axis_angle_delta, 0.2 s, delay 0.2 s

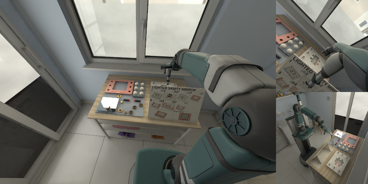R 562 46 1120, 0 1 -100, 100 5 0, 96, tips 15 -12 123, 21 106 124, 4 106 125. Base. Head 7 47. Camera 19 182 1534, 67 8 -73, 12 -99 0

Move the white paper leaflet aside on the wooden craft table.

position: -0.2 -10.7 0.0; rotation: -0.05 0.00 -1.00 11.6; thumb: 0.0 0.0 0.0
